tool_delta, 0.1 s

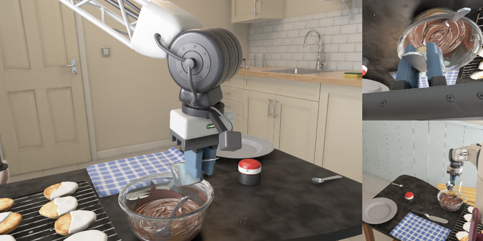R 25 201 471, -7 99 12, -87 0 -49, 14. Camera 374, -1 24 97, 100 3 0

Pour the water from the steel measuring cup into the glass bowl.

R500500499500501500486
